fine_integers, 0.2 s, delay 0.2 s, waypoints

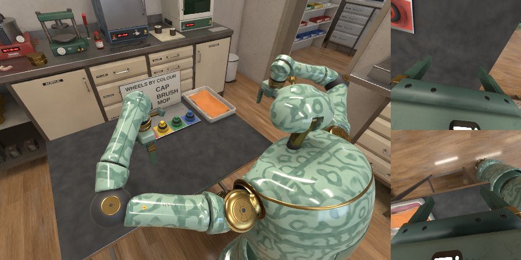R 442 -254 129, 0 0 -100, -100 0 0, 110. L 495 351 133, -1 1 -100, -100 0 1, 110. Base. Camera 0 473 691, 60 -41 -68, -55 -84 2
44227,-25391,12926,-22169,22237,-30,10968,49467,35072,13251,22248,-22177,-159,11000,0,0,0

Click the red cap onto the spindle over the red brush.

done
